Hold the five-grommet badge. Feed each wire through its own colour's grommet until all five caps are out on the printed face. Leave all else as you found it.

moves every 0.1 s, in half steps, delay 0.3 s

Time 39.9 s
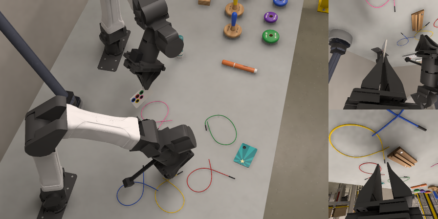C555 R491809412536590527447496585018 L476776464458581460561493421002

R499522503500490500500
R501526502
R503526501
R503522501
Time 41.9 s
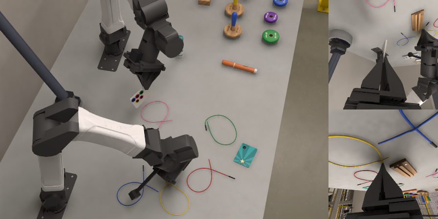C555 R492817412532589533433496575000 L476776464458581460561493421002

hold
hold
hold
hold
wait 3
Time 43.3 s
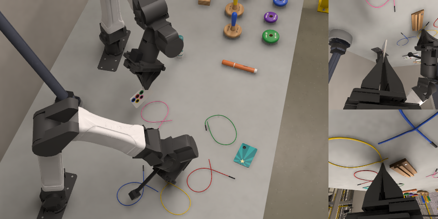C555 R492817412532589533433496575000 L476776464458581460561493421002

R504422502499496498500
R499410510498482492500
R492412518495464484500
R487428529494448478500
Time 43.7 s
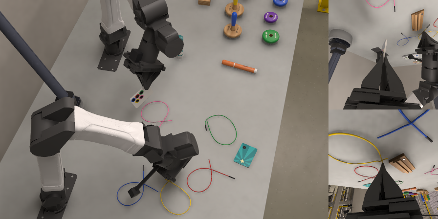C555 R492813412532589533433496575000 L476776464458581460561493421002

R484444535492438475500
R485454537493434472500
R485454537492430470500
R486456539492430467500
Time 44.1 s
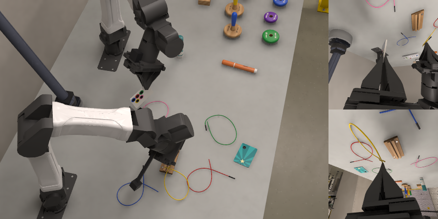C555 R491796416533587538418507556000 L476776464458581460561493421002

R486456539492432467500
R484458540494434466500
R484458540493434465500
R482458541495434464500
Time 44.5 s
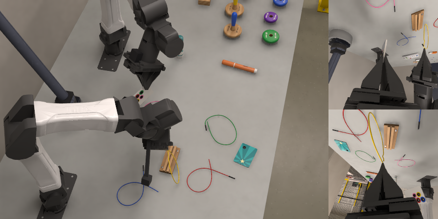C555 R489788423531582547405527515000 L476776464458581460561493421002

R480458542495436464500
R478464541496444465500
R478472541496452470500
R473490541498466480500
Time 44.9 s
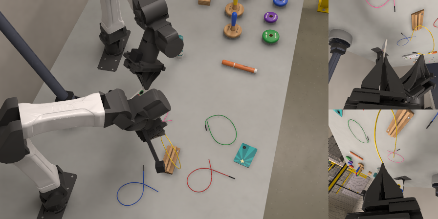C555 R486780430528578557416549474000 L476776464458581460561493421002

R470506541498480489500
R471514538
R476512530
R486506520
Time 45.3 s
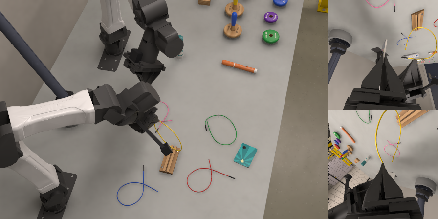C555 R482776438524575562436560453000 L476776464458581460561493421002

R495502507502500499500
hold
hold
hold
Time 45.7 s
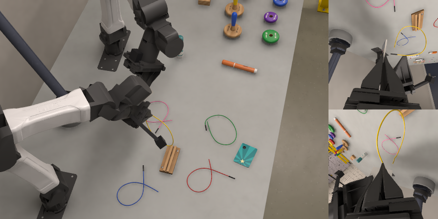C555 R478778443523575563438561451000 L476776464458581460561493421002

hold
hold
hold
hold
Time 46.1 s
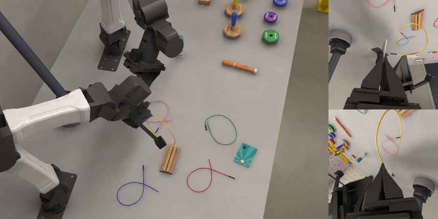C555 R477778443523574563438561451000 L476776464458581460561493421002

hold
hold
R500498507502504499500
R497496511502508499500
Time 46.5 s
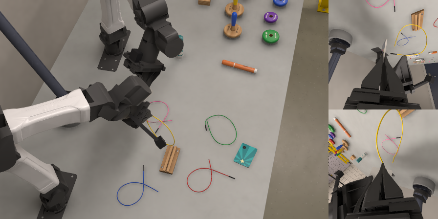C555 R477778443523574563438561451000 L476776464458581460561493421002

R494494513501514497500
R491492517501516497500
R492494514502516499500
R494496510502512499500
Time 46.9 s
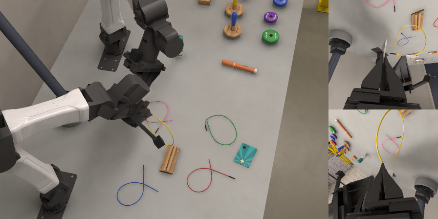C555 R477778444525574562436561453000 L476776464458581460561493421002

R497496506502508499500
hold
hold
hold
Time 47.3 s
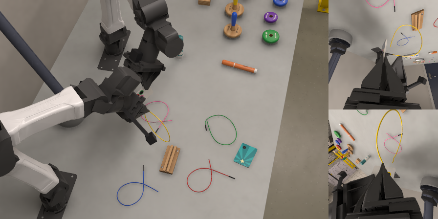C555 R475777446531574560433562459000 L476776464458581460561493421002

hold
hold
hold
R499500503
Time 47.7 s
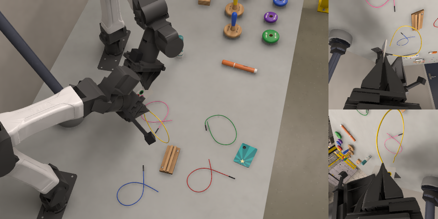C555 R475777447531574560433562459000 L476776464458581460561493421002

R496500505
R496498505
hold
hold
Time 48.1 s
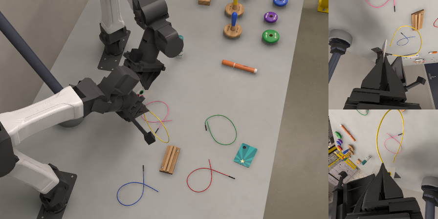C555 R475777447531573560433562460000 L476776464458581460561493421002

hold
hold
R501498502
R499498503
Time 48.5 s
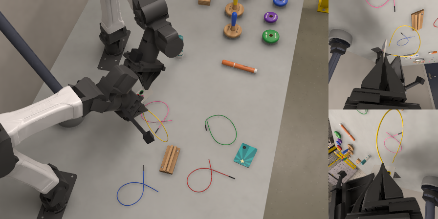C555 R474777447531574560433562460000 L476776464458581460561493421002

R498498504
R495498507
R496500509
R495500507
R497500506
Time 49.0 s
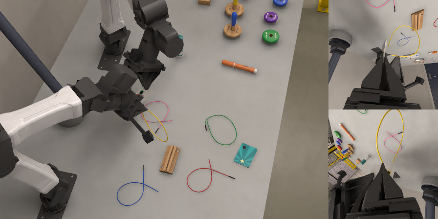C555 R474777448531574560433562460000 L476776464458581460561493421002

R499500503
hold
hold
R499500505
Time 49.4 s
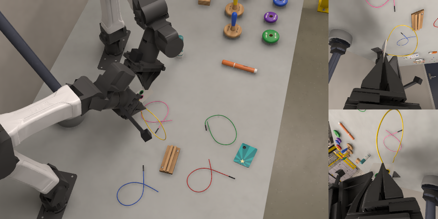C555 R472777449531574560433562460000 L476776464458581460561493421002

R494500510502500499500
R491500512505496501500
R491500512510492506500
R492500514517486509500
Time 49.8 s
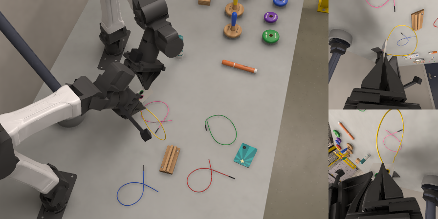C555 R472777449531574560433562459000 L476776464458581460561493421002

R493498516519482509500
R492500514519482509500
R491500512518484508500
R494502510514488508500
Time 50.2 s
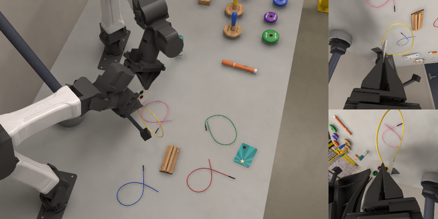C555 R470777452526571565432562460000 L476776464458581460561493421002

R497500506509490504500
R499498505505494501500
hold
hold
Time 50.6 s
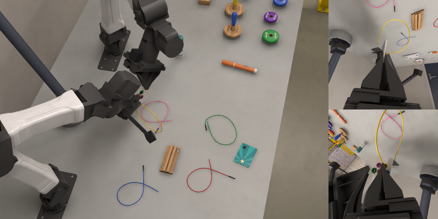C555 R469778454515565575432562460000 L476776464458581460561493421002

hold
hold
hold
hold
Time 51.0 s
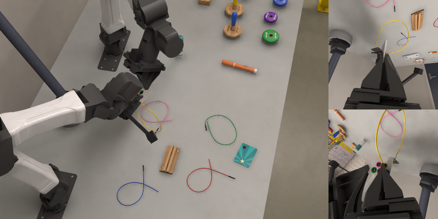C555 R469778454513563576433562460000 L476776464458581460561493421002

hold
hold
R499500503502498499518
hold
